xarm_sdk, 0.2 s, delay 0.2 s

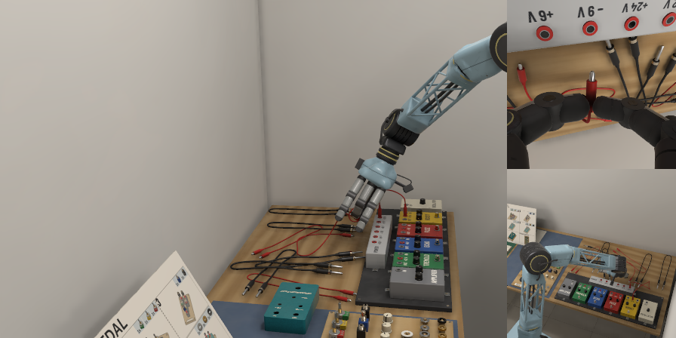R 703 -147 96, 40 28 -87, -13 96 25, 2, tips 0 -14 159, 30 95 176, 0 11 160, -30 94 176. Base. Camera 241 1500 722, 41 -87 -27, -91 -41 -5
arm.set_servo_cartesian([703.4, -146.7, 95.7, 163.9, 24.9, -179.5])
arm.set_gripper_position(14)
arm.move_thumb(0.0, -14.3, 158.6)
arm.move_index(30.3, 94.8, 176.5)
arm.move_middle(0.0, 11.4, 160.5)
arm.move_ring(-30.3, 94.3, 176.2)
base.move(0.0, 0.0, 0.0)

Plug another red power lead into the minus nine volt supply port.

arm.set_servo_cartesian([693.0, -149.4, 62.2, 162.3, 27.6, -178.8])
arm.set_gripper_position(0)
arm.move_thumb(0.0, -9.9, 156.1)
arm.move_index(30.3, 94.4, 176.7)
arm.move_middle(0.0, 5.4, 156.8)
arm.move_ring(-30.3, 94.2, 176.3)
